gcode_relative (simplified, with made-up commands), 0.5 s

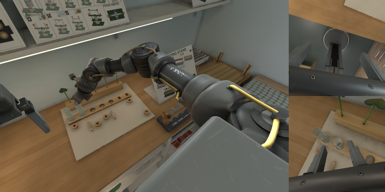R 741 -101 1049, 50 30 -81, 51 -86 0, 47. L 380 76 1348, 0 0 -100, 0 -100 0, 110. Base. Head -40 46. Camera 112 -51 1617, 53 -45 -72, -64 -77 0

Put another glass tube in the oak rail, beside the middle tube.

T1 G91 G1 X6.6 Y6.1 Z-11.1 A0.1 B0.4 C-0.5 S47.0
